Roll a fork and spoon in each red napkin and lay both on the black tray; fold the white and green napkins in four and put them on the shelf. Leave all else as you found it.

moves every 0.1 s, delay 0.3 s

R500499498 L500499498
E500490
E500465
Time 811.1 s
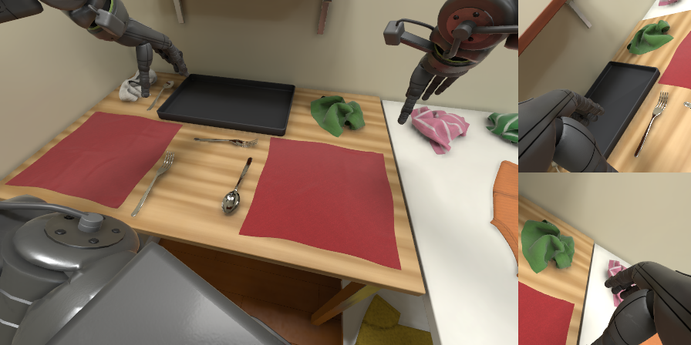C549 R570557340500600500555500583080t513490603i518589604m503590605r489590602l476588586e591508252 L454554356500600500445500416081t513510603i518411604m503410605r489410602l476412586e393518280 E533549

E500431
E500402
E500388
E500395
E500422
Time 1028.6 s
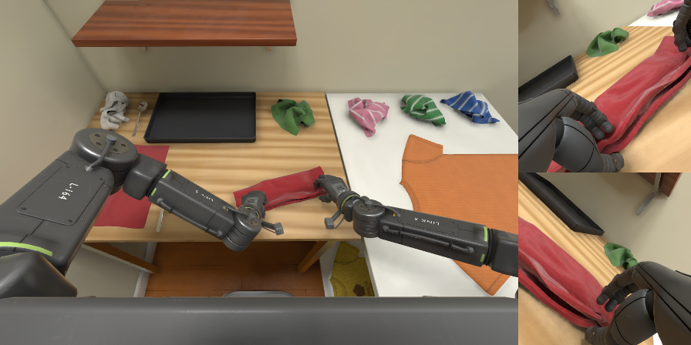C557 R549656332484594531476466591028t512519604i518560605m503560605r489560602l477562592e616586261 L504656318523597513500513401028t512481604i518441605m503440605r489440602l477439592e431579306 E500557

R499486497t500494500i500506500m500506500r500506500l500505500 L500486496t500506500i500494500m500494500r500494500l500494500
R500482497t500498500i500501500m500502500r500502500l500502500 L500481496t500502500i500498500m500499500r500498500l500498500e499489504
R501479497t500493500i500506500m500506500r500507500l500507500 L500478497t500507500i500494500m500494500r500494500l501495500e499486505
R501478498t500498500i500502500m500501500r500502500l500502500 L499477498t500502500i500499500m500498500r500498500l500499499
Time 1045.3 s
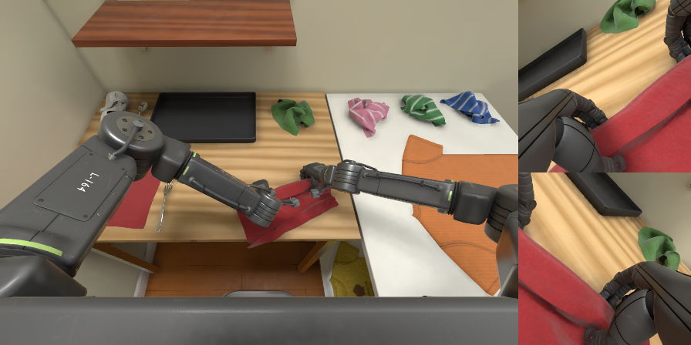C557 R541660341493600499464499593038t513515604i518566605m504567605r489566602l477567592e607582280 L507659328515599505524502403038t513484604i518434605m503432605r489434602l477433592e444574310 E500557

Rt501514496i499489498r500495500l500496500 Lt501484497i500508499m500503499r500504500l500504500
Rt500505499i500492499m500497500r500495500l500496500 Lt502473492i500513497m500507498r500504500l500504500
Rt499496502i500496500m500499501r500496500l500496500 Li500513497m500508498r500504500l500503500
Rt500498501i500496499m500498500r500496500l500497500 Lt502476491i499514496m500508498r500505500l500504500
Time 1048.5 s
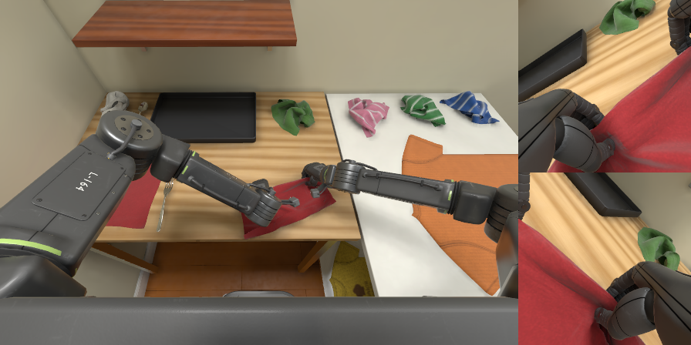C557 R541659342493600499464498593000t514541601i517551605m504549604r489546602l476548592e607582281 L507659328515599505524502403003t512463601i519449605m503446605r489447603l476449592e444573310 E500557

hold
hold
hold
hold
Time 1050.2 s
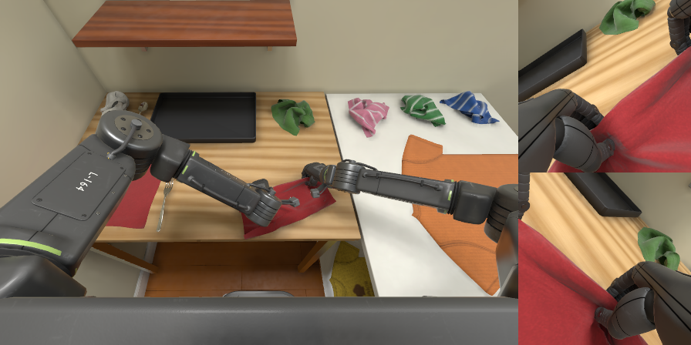C557 R541659342493600499464498593000t514541601i517551605m504549604r489546603l476547592e607582281 L507659328515599505524502403003t512463601i518449605m504446605r489447603l476449592e444573310 E500557

R498486500 L497488502499501500500
R498487501498502499500 L496489503498501500500m500508497
R497489502498502499500 L496489505497501499500t504480490r501506498
R497490504496503499500 L495489508496501499500l500501500e493486503
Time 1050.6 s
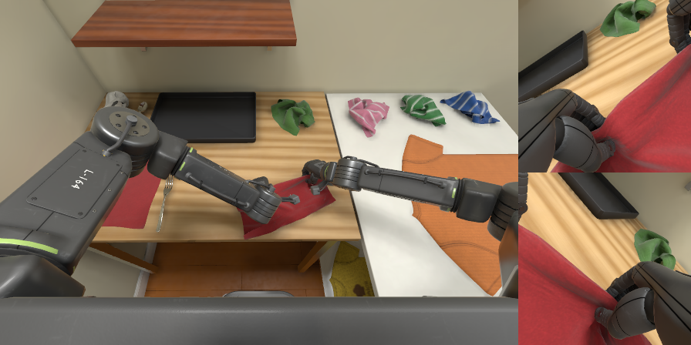C557 R541656342493600499465499594000t514542601i517551605m504549604r489546602l476547592e608581281 L506656329515599504523501403003t512464601i518450604m504447605r489448603l477451592e443571310 E500557

R496491504495503498500 L494489509496502499500
R495491505495504498500 L493490511495502499500
R495492504495504498500 L493491510495502499500i499513495m500508497
R496492503496503498500 L494492509495502499500
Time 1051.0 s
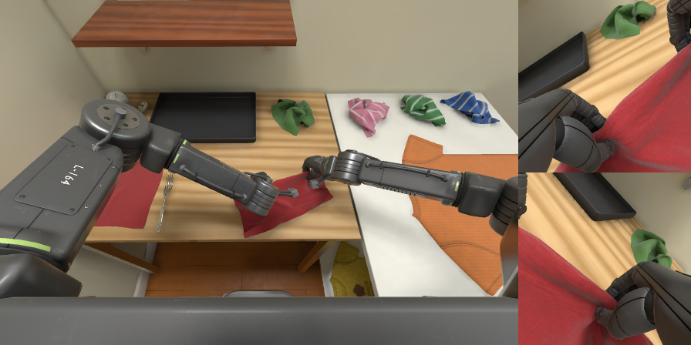C557 R540652343494600495468503595000t514542601i517551605m504549604r489546602l476547592e607578283 L505652331516599500522497402003t511464602i517451604m503448605r489449603l477451592e440566311 E500557

R496494502497502499500i500482493 L495493507
R497496501498501499500 L497495504498501499500t505479489
hold
Rr500499500 Lt505478489m501508497l500501500
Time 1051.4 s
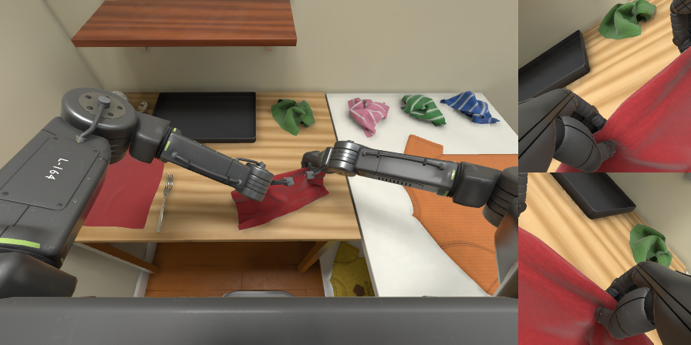C557 R539649345496599489472509596000t514542601i517551605m504549604r489546602l476547592e605577286 L504649334517598494519491402002t511465602i517451604m503448605r489449603l477452592e436563311 E500557

hold
hold
Li500513495
R499498499 L498498500
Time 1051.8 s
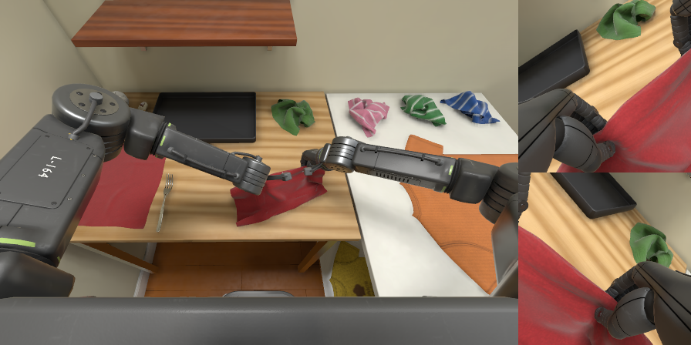C557 R539648345496599488473510596000t514541601i516551605m504549604r489546603l476547592e605577286 L503648335517598493518489402002t511465602i516452604m503448605r489449603l477452592e436562311 E500557

R497495500498501500500 L496496502498500500500
R494491502497502499500e494493510 L493492505497501500500m500508497
R492488505495503499500 L491489508495501500500
R490486506494503498500 L489486511494502499500
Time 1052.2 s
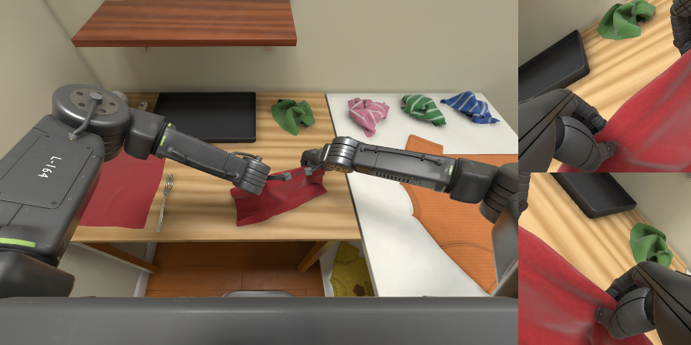C557 R538648345496599488473511596000t514541601i516551605m504548604r489545603l476547592e605577287 L503648335517598493518489402002t510465602i516452604m504449605r489449603l477453592e435562311 E500557

R489484507493503498500 L487485513493502499500
R488483507493504498500 L486484513493502499500i500513494m500509496l500501500e488482499
R487482508493504498500 L486483513492502499500e490482499
R487483507492504498500 L486483513492503499500t506477488e489484498
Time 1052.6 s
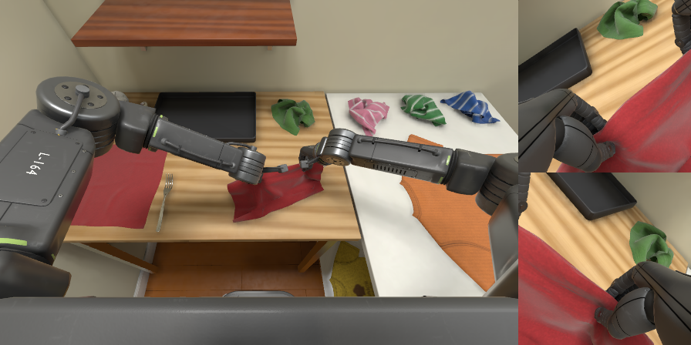C557 R536645347497599483476516596000t514541601i516551605m504548604r489545603l476547592e603574290 L501645338518598487516484403002t510465602i516452604m504449605r489449603l477453592e432559311 E500557

R487484507492504499500 L486484513492503499500e490485498
R488486506492504499500 L486486512493502499500
R488487506493504499500 L487488512493502499500
R488487506493504499500 L487488512492502500500
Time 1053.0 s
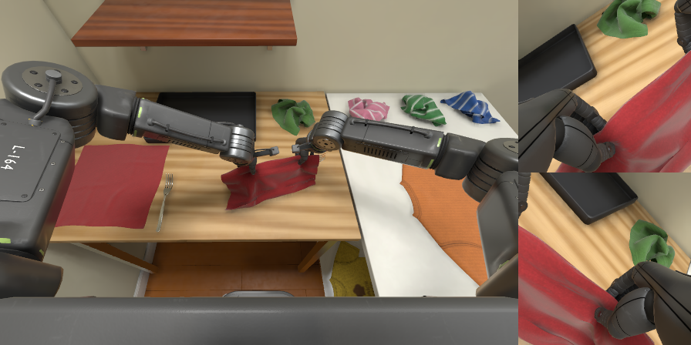C557 R532639349498596473481526595000t514542601i516551605m504548604r489545603l476547592e596571296 L496639343518595476512474404002t510465602i516452604m503449605r489449603l477454592e427552311 E500557

R487488506492504499500 L486488512492503500500
R487489506492504499500 L486489512492503500500
R487490506492504499500e479492513 L486490512492503500500
R487490506493504500500e480491512 L486491511492502501500
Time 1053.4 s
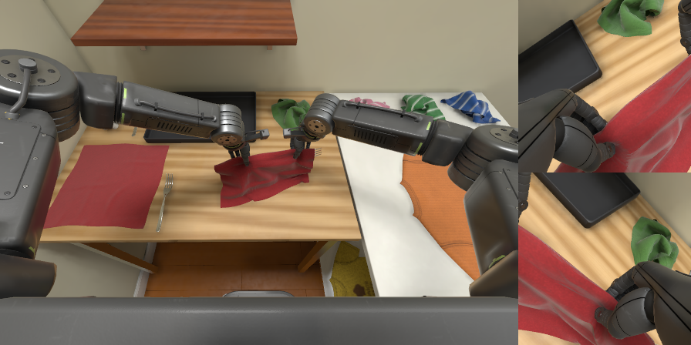C557 R528635351498594466485534593000t514542601i516551605m504549604r489545603l476547592e592570299 L492634346519593468509466406002t510465602i516452604m503449605r489449603l477454592e425549310 E500557

R488490505493504500500e480489512 L488491510493502501500
R490492504494504500500e483489510 L489492509494502501500
R492492503495503500500e485490509 L491493507495502500500
R494494502496502500500e488493506 L494494505496501500500
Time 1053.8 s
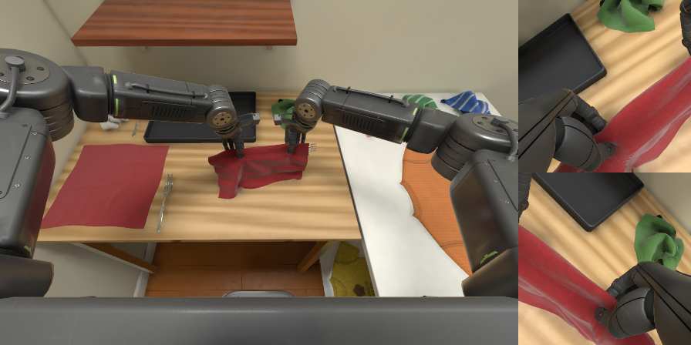C557 R523631354496590456491544589000t514542601i516551606m504549604r489545603l476547592e584567305 L486631351517589457506456410002t510465602i516453604m503449605r489449603l477454592e424548309 E500557

hold
L498498500499500501500
hold
hold
